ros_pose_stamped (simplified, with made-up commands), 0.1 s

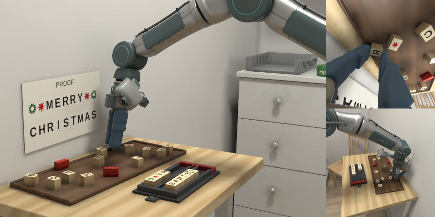R 751 37 29, 7 22 -97, -73 68 10, 24. Camera 57 1133 394, 44 -88 -20, -89 -45 1
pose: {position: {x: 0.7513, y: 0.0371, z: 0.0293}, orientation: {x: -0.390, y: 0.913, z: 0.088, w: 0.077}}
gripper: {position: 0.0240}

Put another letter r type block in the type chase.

pose: {position: {x: 0.7516, y: 0.0366, z: 0.0348}, orientation: {x: -0.390, y: 0.913, z: 0.088, w: 0.077}}
gripper: {position: 0.0154}
